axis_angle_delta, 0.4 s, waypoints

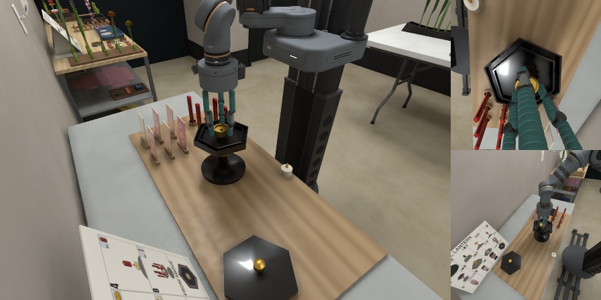R 505 188 177, 0 0 -100, 58 82 0, 45. Base. Camera 809 723 594, -39 -67 -63, -85 53 -3

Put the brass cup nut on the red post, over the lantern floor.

position: -0.1 -0.1 -1.2; rotation: 0.32 -0.18 -0.93 1.1; gripper: 4.1
